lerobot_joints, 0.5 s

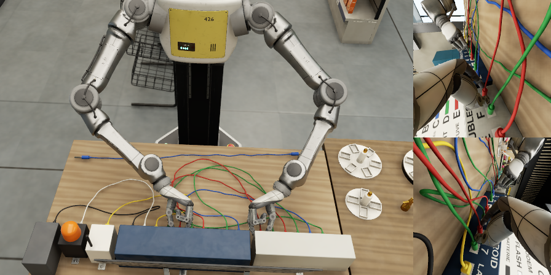R joints 57 36 -83 78 -10 -14 19, 779 -30 49, 83 0 -56, 0 100 0, 12, tips 15 30 134, 17 69 135, 7 47 76, -11 45 68. L joints 45 53 -69 74 -23 11 22, 779 243 50, 83 -1 -56, 1 100 0, 12, tips 15 -30 134, 17 -72 135, 7 -46 76, -11 -43 69. Torso joints 753. Base. Camera 1385 50 1246, -65 0 -76, -3 100 3
{"right_j1.pos": 57.2, "right_j2.pos": 36.2, "right_j3.pos": -82.9, "right_j4.pos": 78.0, "right_j5.pos": -10.3, "right_j6.pos": -13.6, "right_j7.pos": 18.6, "right_grip.pos": 11, "right_thumb_x.pos": 15.2, "right_thumb_y.pos": 30.1, "right_thumb_z.pos": 134.5, "right_index_x.pos": 16.7, "right_index_y.pos": 69.2, "right_index_z.pos": 134.9, "right_middle_x.pos": 7.0, "right_middle_y.pos": 46.8, "right_middle_z.pos": 76.2, "right_ring_x.pos": -11.1, "right_ring_y.pos": 44.5, "right_ring_z.pos": 67.9, "left_j1.pos": 45.3, "left_j2.pos": 53.0, "left_j3.pos": -68.8, "left_j4.pos": 74.0, "left_j5.pos": -22.6, "left_j6.pos": 10.8, "left_j7.pos": 22.2, "left_grip.pos": 12, "left_thumb_x.pos": 15.3, "left_thumb_y.pos": -30.5, "left_thumb_z.pos": 134.1, "left_index_x.pos": 16.6, "left_index_y.pos": -71.5, "left_index_z.pos": 135.3, "left_middle_x.pos": 7.1, "left_middle_y.pos": -46.0, "left_middle_z.pos": 75.8, "left_ring_x.pos": -10.9, "left_ring_y.pos": -43.4, "left_ring_z.pos": 68.9, "t1.pos": 752.8, "forward.pos": 0.0, "left.pos": 0.0, "turn_left.pos": 0.0}

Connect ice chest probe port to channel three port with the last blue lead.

{"right_j1.pos": 59.6, "right_j2.pos": 39.8, "right_j3.pos": -85.5, "right_j4.pos": 88.2, "right_j5.pos": -8.7, "right_j6.pos": -23.2, "right_j7.pos": 21.1, "right_grip.pos": 12, "right_thumb_x.pos": 15.7, "right_thumb_y.pos": 30.3, "right_thumb_z.pos": 134.6, "right_index_x.pos": 15.4, "right_index_y.pos": 71.5, "right_index_z.pos": 136.1, "right_middle_x.pos": 7.0, "right_middle_y.pos": 47.2, "right_middle_z.pos": 79.0, "right_ring_x.pos": -11.1, "right_ring_y.pos": 44.0, "right_ring_z.pos": 70.7, "left_j1.pos": 46.1, "left_j2.pos": 57.7, "left_j3.pos": -70.6, "left_j4.pos": 81.4, "left_j5.pos": -23.3, "left_j6.pos": 7.6, "left_j7.pos": 25.3, "left_grip.pos": 11, "left_thumb_x.pos": 15.8, "left_thumb_y.pos": -30.7, "left_thumb_z.pos": 134.1, "left_index_x.pos": 16.6, "left_index_y.pos": -71.1, "left_index_z.pos": 135.3, "left_middle_x.pos": 7.1, "left_middle_y.pos": -47.0, "left_middle_z.pos": 79.9, "left_ring_x.pos": -11.0, "left_ring_y.pos": -43.5, "left_ring_z.pos": 70.2, "t1.pos": 751.5, "forward.pos": 0.1, "left.pos": 0.0, "turn_left.pos": 0.0}
